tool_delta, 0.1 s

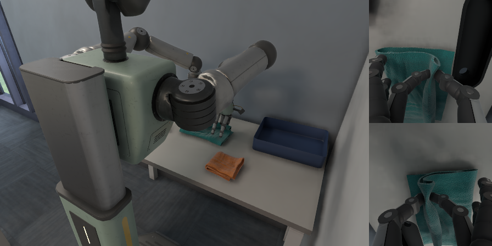R 198 670 1064, -1 100 0, -59 -1 -81, 4, tips 0 -17 144, 23 84 142, 0 4 147, -23 82 143. L 48 670 1164, 0 100 -1, 58 1 81, 2, tips 0 14 145, 23 -80 144, 0 -5 146, -23 -79 145. Base. Camera 726, -1 52 85, 100 1 0

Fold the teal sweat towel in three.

R500490518501500500496t500515494i500497502m500477485r500499501 L499510519499500500498t500483493i500501501m500524486r500502501 B500500500
